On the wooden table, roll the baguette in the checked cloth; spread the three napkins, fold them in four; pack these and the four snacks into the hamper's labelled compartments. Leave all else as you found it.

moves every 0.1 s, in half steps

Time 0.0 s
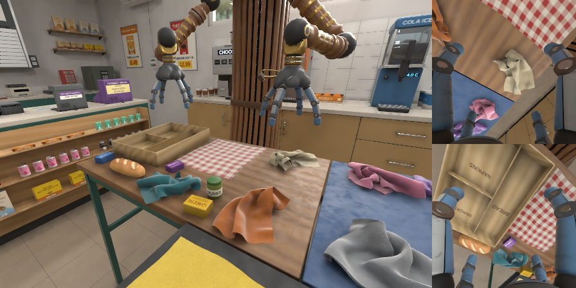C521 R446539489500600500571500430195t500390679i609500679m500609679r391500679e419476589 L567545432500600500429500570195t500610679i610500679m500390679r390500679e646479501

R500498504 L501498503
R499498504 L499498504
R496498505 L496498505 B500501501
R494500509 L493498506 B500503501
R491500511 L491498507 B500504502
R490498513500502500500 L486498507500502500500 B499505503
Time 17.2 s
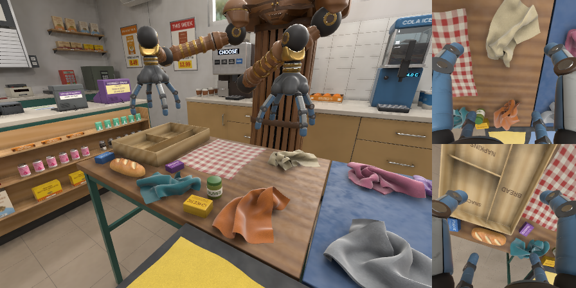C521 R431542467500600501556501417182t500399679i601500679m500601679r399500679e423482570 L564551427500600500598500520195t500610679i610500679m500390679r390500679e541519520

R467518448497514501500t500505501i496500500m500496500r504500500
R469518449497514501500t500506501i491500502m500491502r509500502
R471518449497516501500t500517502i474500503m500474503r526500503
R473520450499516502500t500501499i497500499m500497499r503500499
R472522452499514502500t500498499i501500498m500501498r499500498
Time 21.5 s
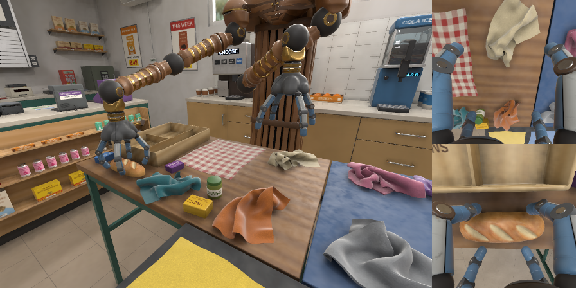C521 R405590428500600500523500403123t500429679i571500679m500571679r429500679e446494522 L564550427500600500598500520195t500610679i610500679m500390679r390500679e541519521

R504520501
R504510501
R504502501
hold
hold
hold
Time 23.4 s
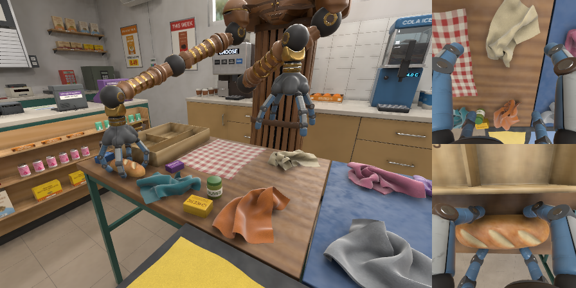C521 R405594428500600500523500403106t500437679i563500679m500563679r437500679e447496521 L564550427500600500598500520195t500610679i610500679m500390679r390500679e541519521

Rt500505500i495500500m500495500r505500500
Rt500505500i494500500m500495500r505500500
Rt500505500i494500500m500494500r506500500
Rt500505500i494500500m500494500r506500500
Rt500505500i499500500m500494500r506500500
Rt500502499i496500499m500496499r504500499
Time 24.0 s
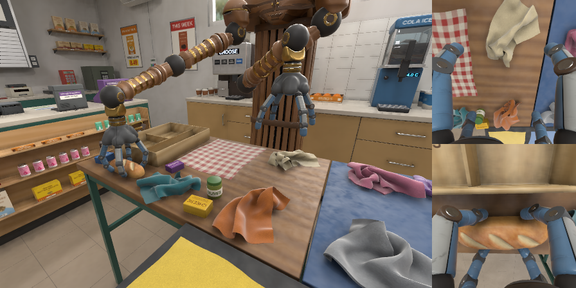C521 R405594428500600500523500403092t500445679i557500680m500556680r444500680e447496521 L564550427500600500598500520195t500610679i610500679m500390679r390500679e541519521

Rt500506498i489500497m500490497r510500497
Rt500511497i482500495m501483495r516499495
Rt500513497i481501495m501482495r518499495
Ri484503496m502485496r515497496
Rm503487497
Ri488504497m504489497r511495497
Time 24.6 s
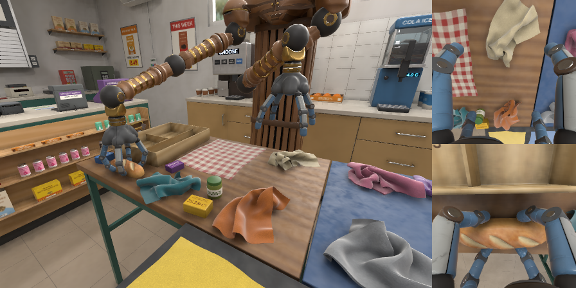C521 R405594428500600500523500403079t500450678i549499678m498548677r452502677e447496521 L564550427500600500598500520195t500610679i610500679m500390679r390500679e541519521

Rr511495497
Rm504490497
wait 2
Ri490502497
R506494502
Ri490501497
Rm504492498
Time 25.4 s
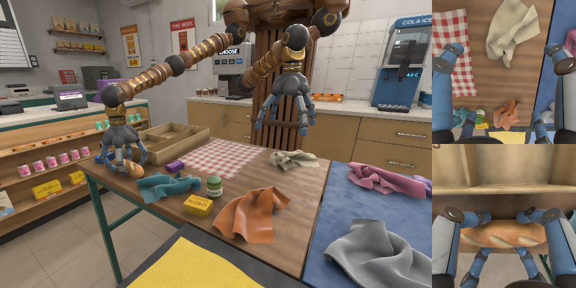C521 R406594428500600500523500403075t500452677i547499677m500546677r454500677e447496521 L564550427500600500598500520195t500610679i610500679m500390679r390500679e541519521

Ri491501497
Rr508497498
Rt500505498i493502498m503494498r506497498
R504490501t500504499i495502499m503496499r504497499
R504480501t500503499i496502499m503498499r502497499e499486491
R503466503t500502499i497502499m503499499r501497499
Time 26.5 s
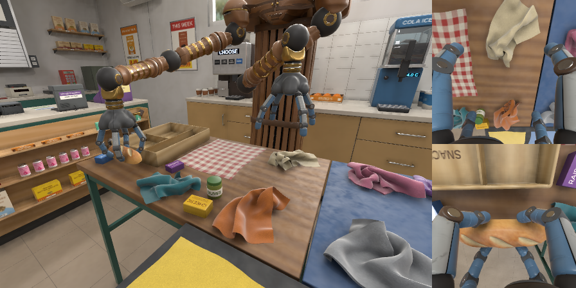C521 R405579428500600500522500403078t500451677i548499677m501548678r452499677e441490526 L564550427500600500598500520195t500610679i610500679m500390679r390500679e541519520

R509454504t500501500m502499500e491478501
R520458508
R543460515
R566462524i499502500
R585466530
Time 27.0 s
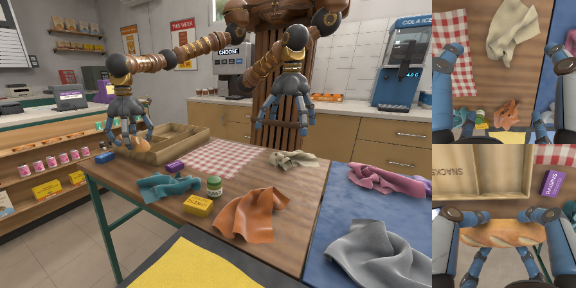C521 R416567432499600499522500403079t500450677i548499678m500549678r451499678e435488534 L564550427500600500598500520195t500610679i610500679m500390679r390500679e541519520

R596472534e486510535
R602480537e490512530
R600484536m501499499e496518526
R594492534e501522518
R587498531e504520512
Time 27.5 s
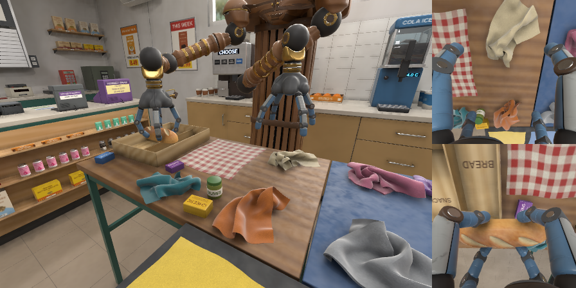C521 R442562441499600499522499403079t500450677i548499678m500549678r451499678e432492545 L564550427500600500598500520195t500610679i610500679m500390679r390500679e541519520

R587502531501502496500e505520509
R591504532e506520507
R592504533
R594502534
R594504534503502499500
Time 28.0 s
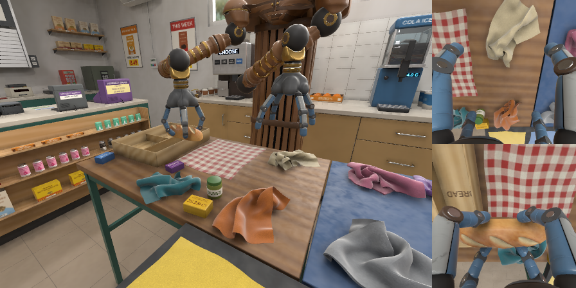C521 R467564450500600499521499402079t500450677i548499678m500549677r451499678e434498549 L564550427500600500598500520195t500610679i610500679m500390679r390500679e541519520

R588506533
R586508532
R582508533e512520496
R575510532e510518496
R569510532m501498500e512520496
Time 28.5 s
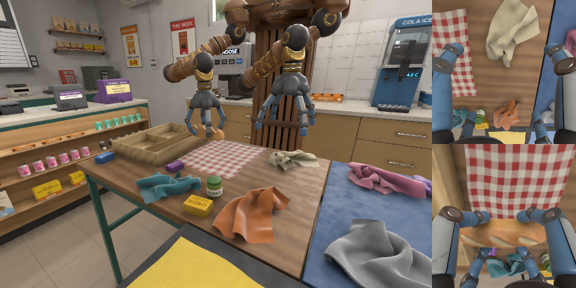C521 R489567459500600500520500402079t500450677i548499678m500549677r451499678e437505548 L564551427500600500598500520195t500610679i610500679m500390679r390500679e541519520

R560512533500502500500e513522501
R552514532
R548524530
R545532529
R543542528
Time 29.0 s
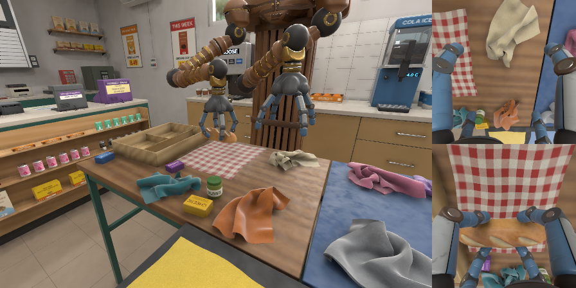C521 R502574467500600499519500402079t500450677i548499678m500549678r451499678e441512550 L564550427500600500598500520195t500610679i610500679m500390679r390500679e541519520

R537548526
R532548523
R524542520e510516508
R518528514
R510516508
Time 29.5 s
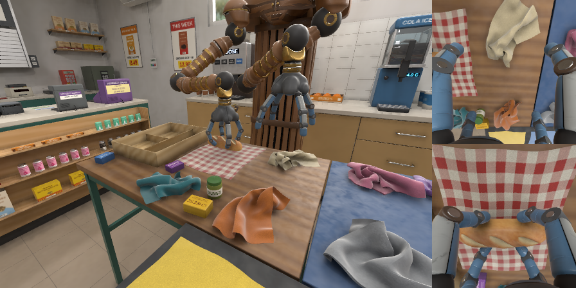C521 R509585472500600500520500402079t500450677i548499678m500549678r451499678e444518553 L564550427500600500598500520195t500610679i610500679m500390679r390500679e541519520

R505506504
hold
Rr502498500
hold
Ri499501499
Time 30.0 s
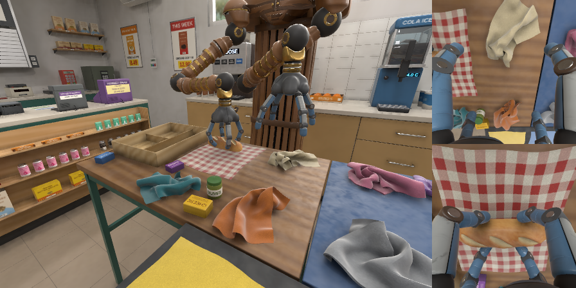C521 R509585472500600500520500402079t500450677i548499678m500549678r451499678e445519553 L564550427500600500598500520195t500610679i610500679m500390679r390500679e541519520

hold
R502500501
R501500498
R503500499
Rr503498499
hold
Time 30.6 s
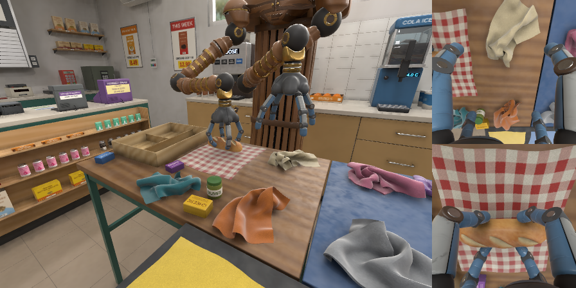C521 R509586472500600500520500402079t500450677i548499677m500549678r451499678e445519553 L564550427500600500598500520195t500610679i610500679m500390679r390500679e541519520

Ri499502500
R502500501
R502502501
R502506501
R502512501
R502516501
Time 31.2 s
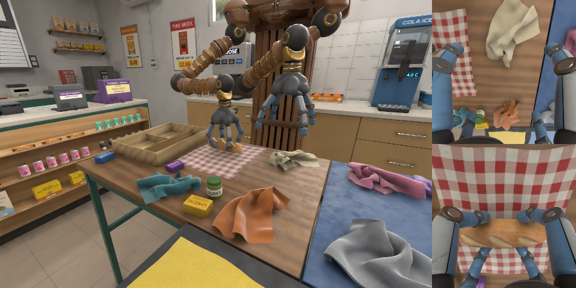C521 R509588472500600500520500402079t500450677i549499677m500549678r451499678e445519554 L564550427500600500598500520195t500610679i610500679m500390679r390500679e541519520

R502516501
R502516501
R504516501
R504512501
R502508501m501498499
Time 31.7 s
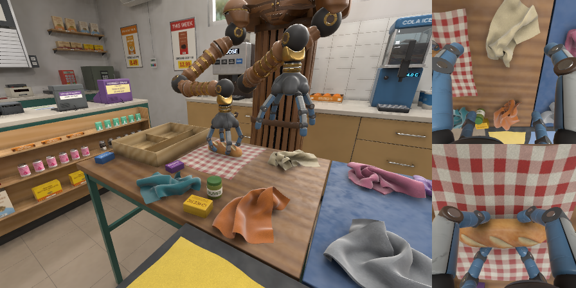C521 R509593472500600500520500402079t500450677i549499677m500549678r451499678e446521555 L564550427500600500598500520195t500610679i610500679m500390679r390500679e541519520

R502504501
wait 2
Rt500501500i500501500m500499500r501499500
Rt500499500i500499500m500500501r500500501
Ri501500500m500501500r499500500
Rt500498500i502500500m500502500r498500500
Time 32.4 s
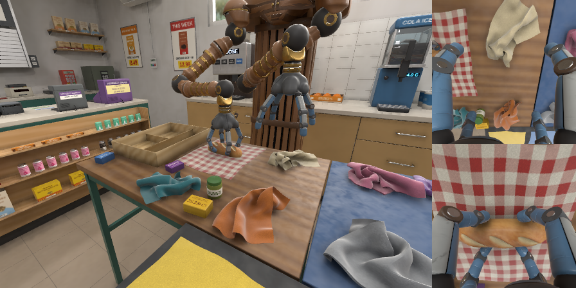C521 R509593472500600500520500402081t500449678i549498677m499550678r450500678e446521555 L564550427500600500598500520195t500610679i610500679m500390679r390500679e541519520

Rt500498500i503501500m500503500r498499500
Rt500497500i503501500m501503500r497499500
Rt500490500i510501500m501510500r490500500
Rt500485501i515501501m501514501r485501500
Rt500488501i513501501m500513501
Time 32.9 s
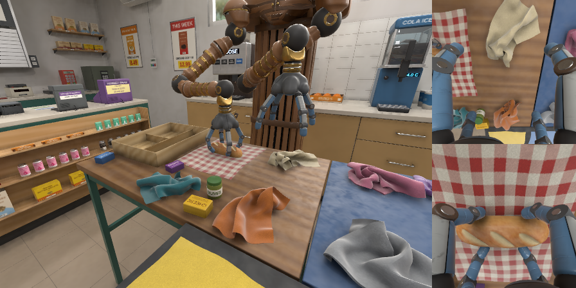C521 R509593472500600500520500402106t500436678i562499678m500562678r438500678e446521555 L564550427500600500598500520195t500610679i610500679m500390679r390500679e541519520

Rt500495501
Rt500499500
hold
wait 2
R502492501
R502482501
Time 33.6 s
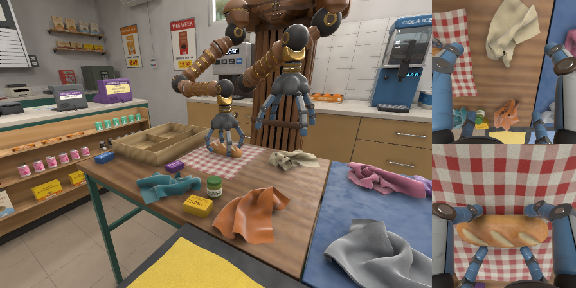C521 R508592472500600500520500402114t500433679i567500679m500567679r434500678e446521555 L564550427500600500598500520195t500610679i610500679m500390679r390500679e541519520

R504466501
R504452500
R503444499
R502444501i499500500m500499500r501500500e489478485
R502458501t500501500i500500501m500499500r500500501
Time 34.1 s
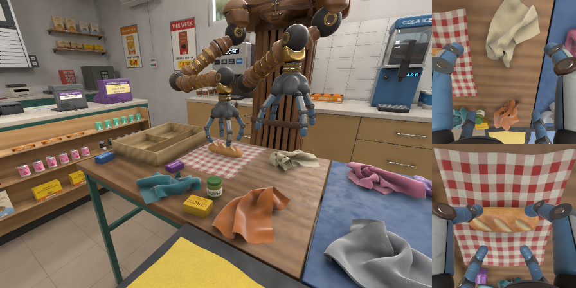C521 R508579472500600499520499402114t500433679i566500679m500567679r434500678e444517553 L564550427500600500598500520195t500610679i610500679m500390679r390500679e541519520

R504476501t500503500i497500500m500497500r502500500
R504486506i496500500m500496500r504500500
R502492512t500505500i492500499m500492499r508500499
R501496518i497500500m500497500r504500500
R502496522t500503500i496500500m500496500r503500500
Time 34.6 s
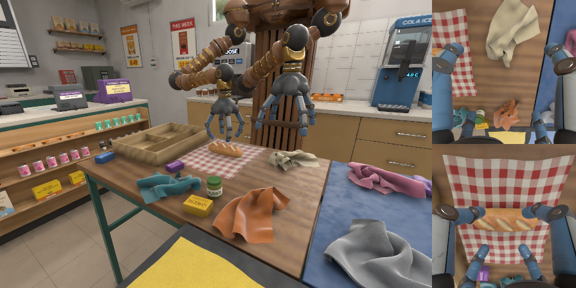C521 R509576475500600500520500402103t500438679i561500679m500561678r440500678e443516554 L564550427500600500598500520195t500610679i610500679m500390679r390500679e541519520

R500496528i499500500m500499500
R499496530t500501500i498500500m500498500r502500500
R499496534t500505499i493500499m500493499r507500499
R500498537t500504500i495500500m500496500r504500500
R500498537t500504500i496500500m500496500r504500500
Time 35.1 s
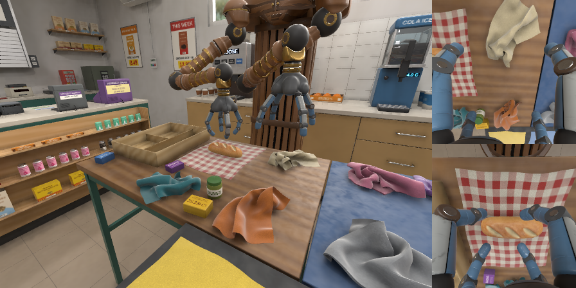C521 R508576484500600499520499402093t500443678i555500678m500555678r445500678e441517561 L564550427500600500598500520195t500610679i610500679m500390679r390500679e541519520

R501498535t500504501i496500501m500496501r503500501
R501498535t500504501r504500501
R501498535t500504500i496500500m500496500
R501498530t500505500i495500500m500495500r505500500
R501500529t500503499i497500499m500497499r503500499
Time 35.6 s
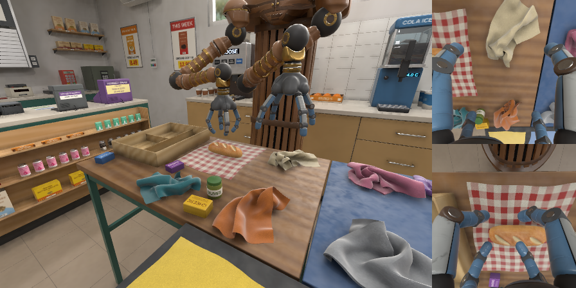C521 R508576493500600499520499402081t500449679i549500679m500549679r450500679e439517570 L564550427500600500598500520195t500610679i610500679m500390679r390500679e541519520

R500502528t500505499i492500498m500492498r507500498
R500502528t500504500i496500500m500496500r504500500
R501504529i497500501m500497501r503500501
R502504527t500503501i498500501m500498501r502500501e494492521
R502506527t500504500i496500500m500496500r504500500
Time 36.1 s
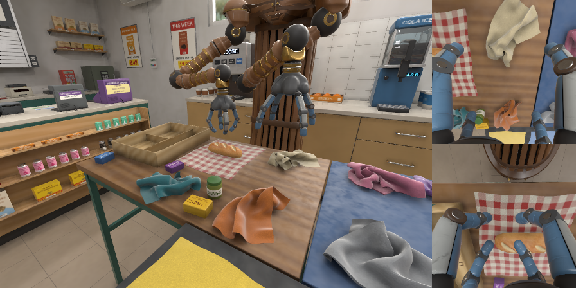C521 R507577501500600499520499402070t500455679i544500679m500544679r455500679e438516577 L564550427500600500598500520195t500610679i610500679m500390679r390500679e541519520

R501508529t500505500i495500500m500495500r505500500
R503510529t500505500i495500500m500495500r505500500
R502508527t500505500i496500500m500496500r504500500
R501508524t500505500i495500500m500495500r505500500
R502508522t500505500i496500500m500496500r505500500
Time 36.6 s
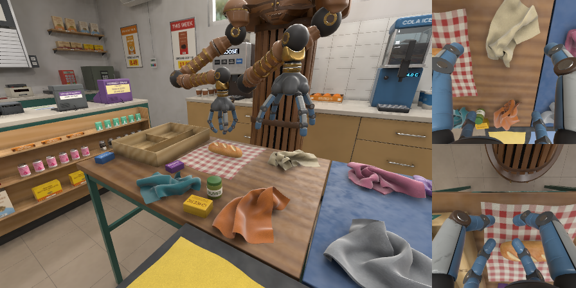C521 R507580508500600500519500402055t500463679i537500679m500537679r462500679e438515584 L564550427500600500598500520195t500610679i610500679m500390679r390500679e541519520

R503504514t500501500i498500500m500499500r502500500
R503502510t500504499i494500498m500494498r506500498
Rt500501500i498500500m500498500r501500500
Rt500504498i495500498m500495498r505500498
Rt500499500i502500501m500502501r499500501
Rm500502501
Rt500498501
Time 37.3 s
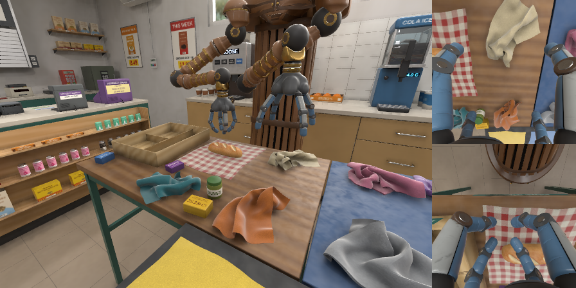C521 R507580510500600500520500402049t500465678i534500678m500534679r466500678e437515586 L564550427500600500598500520195t500610679i610500679m500390679r390500679e541519520

hold
L503498497
L502498494498500499500
L501498492496500500500
L500496489496500500500e507510494
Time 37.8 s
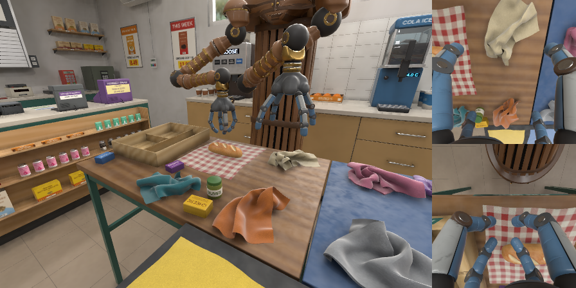C521 R507580510500600500520500402050t500465679i534500679m500535679r466500679e437515586 L564550425500600498598500520195t500610679i610500679m500390679r390500679e541519520

L500494485494500500500e510514491
L499494480493502501500e508512490
L497492480493502501500e508510490
L496492477491500501500e510514491
L496492477488500502500e513516490
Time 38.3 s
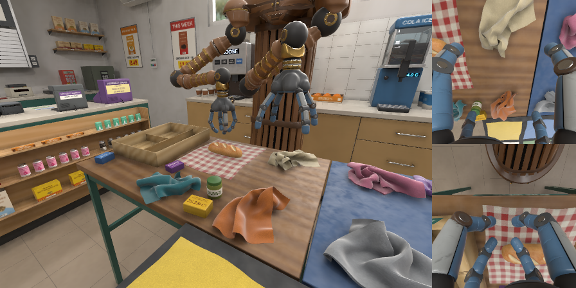C521 R507580510500600500520500402050t500465679i534500679m500535679r466500679e437515586 L563548419500600491598502519195t500610679i610500679m500390679r390500679e544523517

L495490474488502502500e514518491
L494488472488504502500e516518487
L492490471488504502500e519520486
L490490470486502503500e520522487
L489488470486504503500e520522487
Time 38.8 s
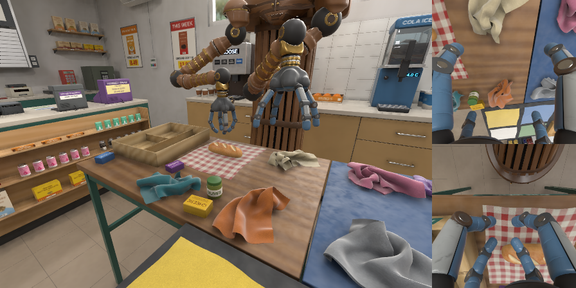C521 R507580510500600500520500402050t500465679i534500679m500535679r466500679e437515586 L559545411498598480599505516195t500610679i610500679m500390679r390500679e548529514

L487488469486504503500e523522486
L484488470486504503500e528524485
L481490471486506503500e529528486
L481490473486508503500e529528486
L478492474486508503500e532528485
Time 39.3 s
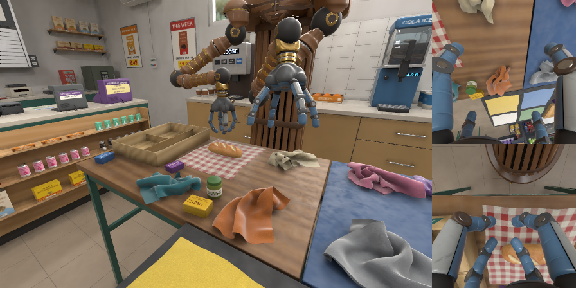C521 R507580510500600500520500402050t500465679i534500679m500535679r466500679e437515586 L553542402495595468599508509195t500610679i610500679m500390679r390500679e556535510

L476494475486508503500e536530486
L473496481485508505500e538530487
L472498484487510506500e539530488
L468502487490512504500e543530485
L466508493490512504500e546530486
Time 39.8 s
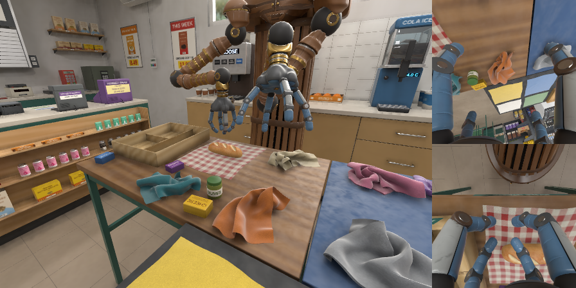C521 R507580510500600500520500402050t500465679i534500679m500535679r466500679e437515586 L544542397490590458599511499195t500610679i610500679m500390679r390500679e566544506

L464512498491512505500e549530490
L462516504491514505500e551528490
L461524510494516504500e553530491
L463530517496516505500e555530492
L466534521500516506500e558528491
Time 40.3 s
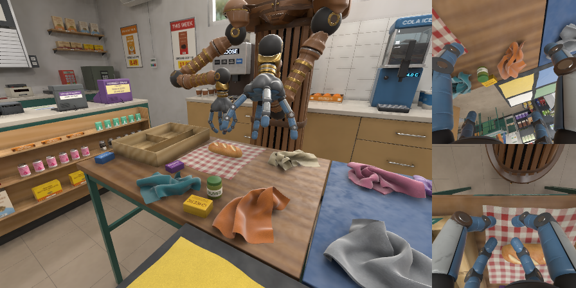C521 R507580510500600500520500402050t500465679i534500679m500535679r466500679e437515586 L532549399481587455598513485195t500610679i610500679m500390679r390500679e580552503

L471538525502520505500e560524490
L484536524504522506500e559522487
L498524516505524509500e552518484
L509512510505522509500e541514484
L517504507503522508500e535510484
